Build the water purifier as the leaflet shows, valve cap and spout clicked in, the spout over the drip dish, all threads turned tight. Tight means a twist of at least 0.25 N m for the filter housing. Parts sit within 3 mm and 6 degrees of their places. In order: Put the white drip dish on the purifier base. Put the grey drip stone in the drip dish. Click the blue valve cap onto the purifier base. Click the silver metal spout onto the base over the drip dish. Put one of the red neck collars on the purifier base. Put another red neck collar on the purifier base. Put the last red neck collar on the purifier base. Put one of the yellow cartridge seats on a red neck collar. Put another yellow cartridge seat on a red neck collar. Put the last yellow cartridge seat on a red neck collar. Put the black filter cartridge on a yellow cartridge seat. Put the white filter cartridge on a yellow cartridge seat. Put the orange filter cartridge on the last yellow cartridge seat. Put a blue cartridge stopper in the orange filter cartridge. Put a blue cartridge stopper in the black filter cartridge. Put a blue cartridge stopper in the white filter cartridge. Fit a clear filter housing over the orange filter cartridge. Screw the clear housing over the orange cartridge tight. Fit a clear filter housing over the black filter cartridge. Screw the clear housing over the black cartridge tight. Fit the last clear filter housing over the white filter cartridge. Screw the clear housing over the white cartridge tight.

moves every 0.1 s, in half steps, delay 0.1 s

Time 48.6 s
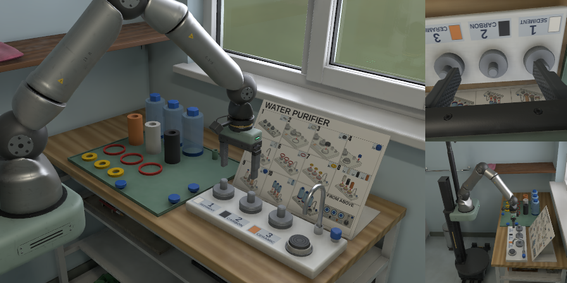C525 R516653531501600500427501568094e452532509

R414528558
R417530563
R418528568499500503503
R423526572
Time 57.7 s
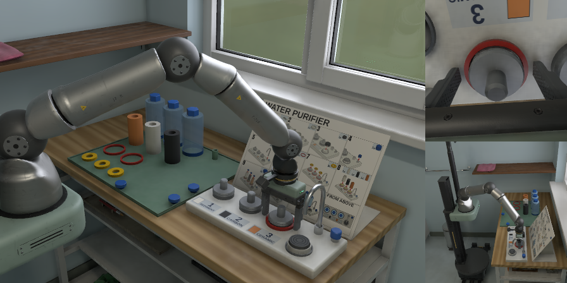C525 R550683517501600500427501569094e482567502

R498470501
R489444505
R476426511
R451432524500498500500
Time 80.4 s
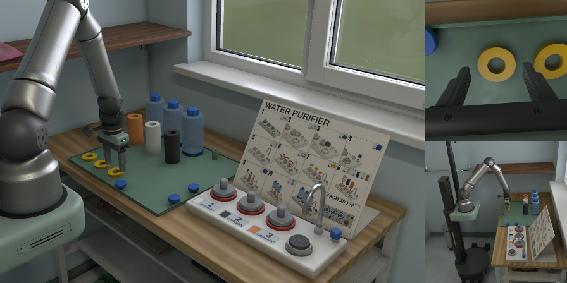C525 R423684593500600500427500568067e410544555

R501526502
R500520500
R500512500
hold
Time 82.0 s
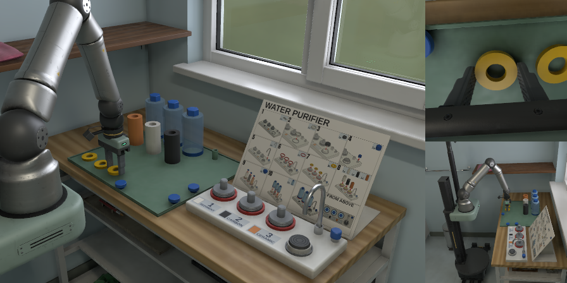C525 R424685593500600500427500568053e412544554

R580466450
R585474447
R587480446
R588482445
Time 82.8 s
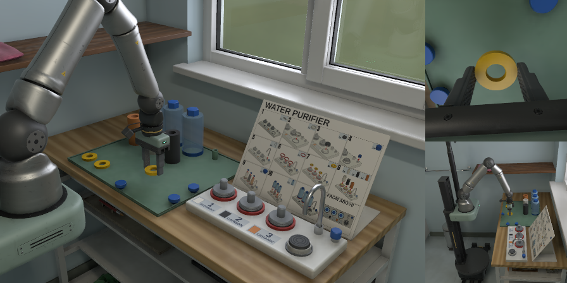C525 R463675570500600500427500568053e437536535

R588484445
R588484445
R589484446
R589484446
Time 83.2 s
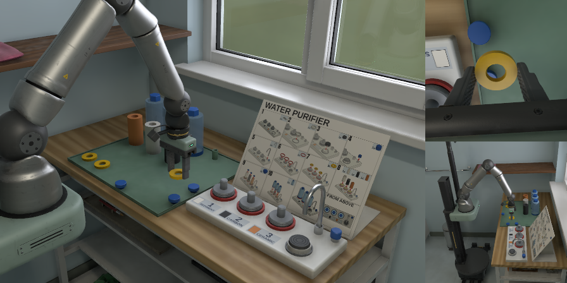C525 R480672559500600500427500568053e444536528

R588486445
R590486444
R591484445
R589484446
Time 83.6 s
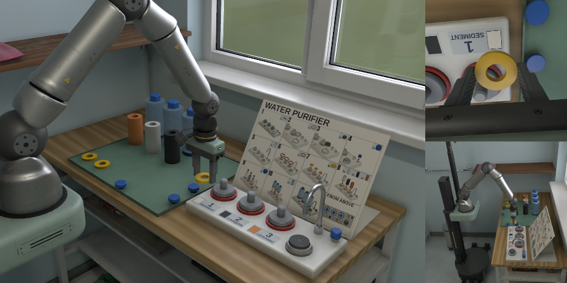C525 R500668547500600500427500568053e453538519

R588486445
R588486445
R588486445
R589486446
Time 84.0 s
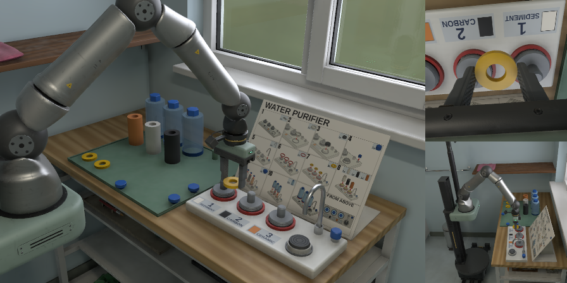C525 R520665535500600500427500568053e462542511

R591490445
R589494446
R578502452
R563510462
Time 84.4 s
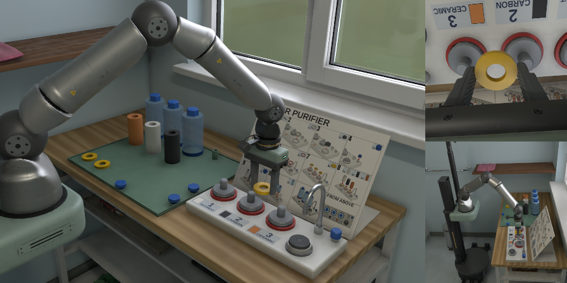C525 R541662523500600500427500568053e471550504

R541516475
R520518487
R508510497
hold
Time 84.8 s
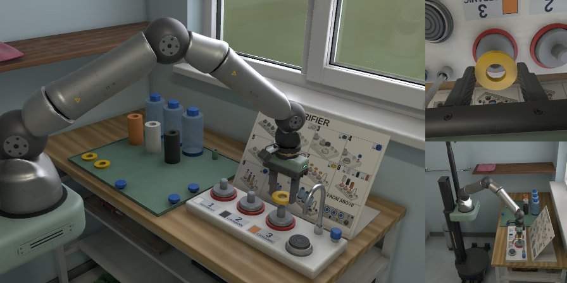C525 R550665517500600500427500568053e477557501

hold
hold
R498512501
R497522499
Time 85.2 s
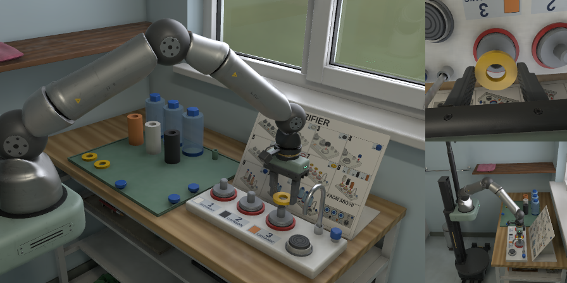C525 R551667517500600500427500568053e477558501

R499530498
R500534500
R500536500
R500532500
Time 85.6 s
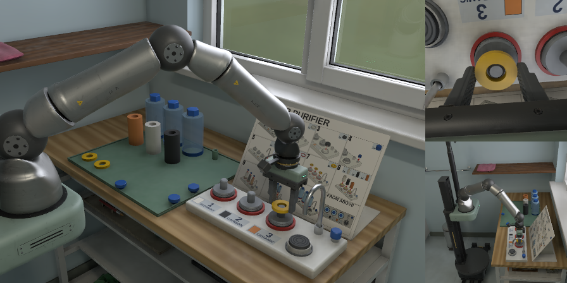C525 R550673517500600500427500568053e479561501

R500526500
R500520500
R500510500
hold
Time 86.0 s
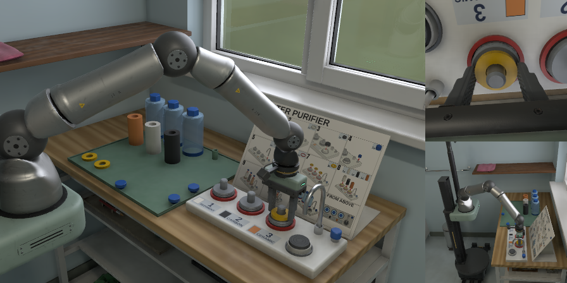C525 R550678517500600500427500568053e481564502

hold
R500500500502500499513
hold
R500500500500500500500
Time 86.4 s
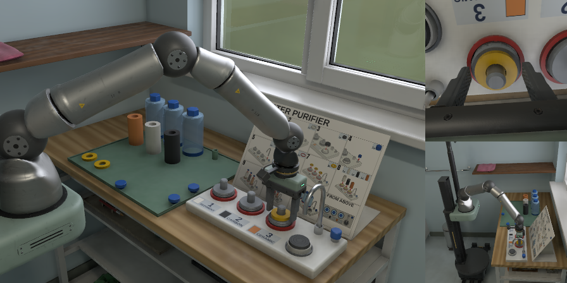C525 R550678517500600501427500568066e481564501

hold
R500492500
R500478500
R483462507
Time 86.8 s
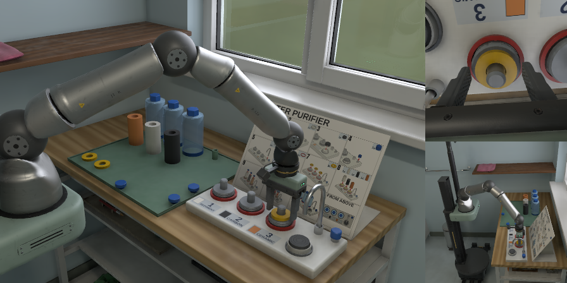C525 R550676517500600500427500568066e480563501

R454450517
R426454526
R410468532
R402482533e446440527
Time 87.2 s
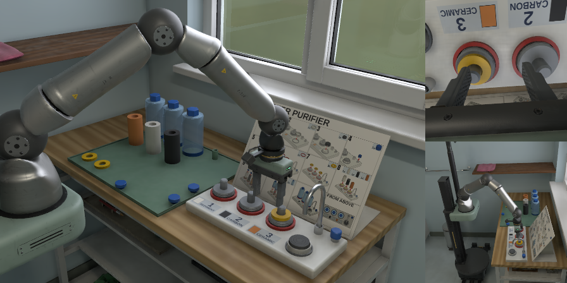C525 R538668521501600500427500568066e473552503

R398492535
R397498536
R398500535
R398502535
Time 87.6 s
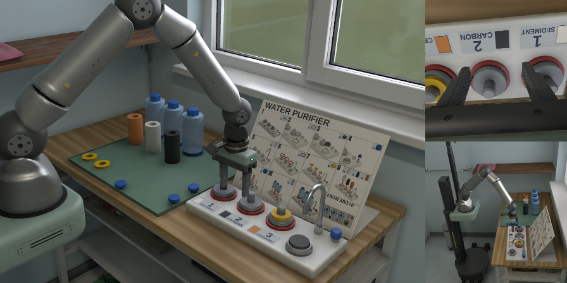C525 R516666529501600500427500568066e461540508

R399504537
R399504540498500501503
R401504543
R402504545
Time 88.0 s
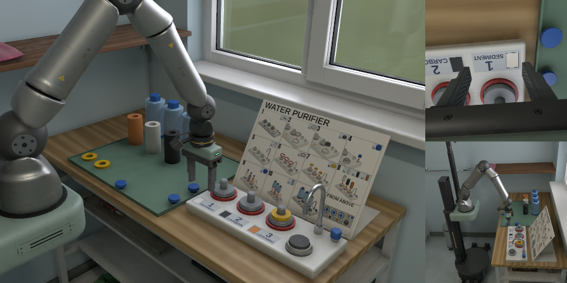C525 R490667538501600500427501568069e447532515

R404504548
R405504552501500502500
R407504556
R411504558
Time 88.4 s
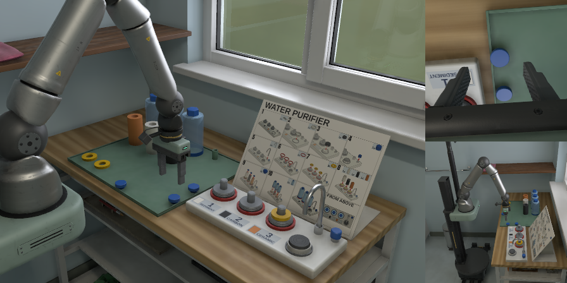C525 R469668550500600500427500568069e437529523

R412506562
R414506566
R416504569
R421504573
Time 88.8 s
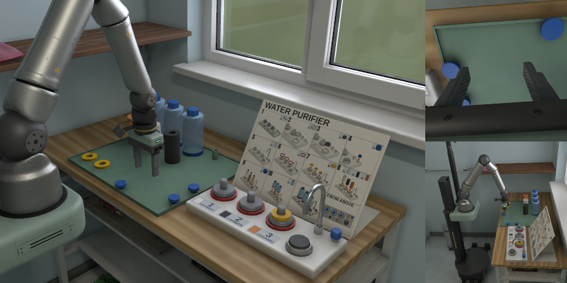C525 R449669564500600500427500568069e425529532

R424504576
R426506579
R427506581
R429508580
